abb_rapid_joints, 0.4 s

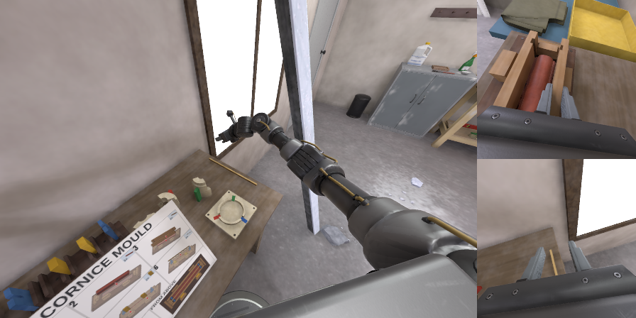R joints 64 11 -43 49 -44 -26 -130, 815 -86 184, 65 44 -62, 57 -82 0, 46. L joints 29 96 -114 123 -61 -54 80, -89 653 73, -48 55 -68, 75 66 0, 17. Torso joints 832. Base. Camera 130 -18 682, 70 -16 -69, -23 -97 0
T_ROB_R: MoveAbsJ [63.9,10.7,-42.9,49.2,-43.9,-26.3,-129.7], vmax, fine, tool0;
T_ROB_R: g_MoveTo 46.1;
T_ROB_L: MoveAbsJ [28.9,96.2,-114.1,123.5,-60.6,-53.6,79.5], vmax, fine, tool0;
T_ROB_L: g_MoveTo 17.2;
Set_torso [832.1];
Set_base [0.0,0.0,0.0];

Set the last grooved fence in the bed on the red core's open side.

T_ROB_R: MoveAbsJ [63.9,10.7,-42.9,49.3,-43.9,-26.3,-129.7], vmax, fine, tool0;
T_ROB_L: MoveAbsJ [28.8,95.8,-114.3,122.8,-59.6,-53.3,78.9], vmax, fine, tool0;
T_ROB_L: g_MoveTo 0.0;
Set_base [0.3,0.0,0.0];
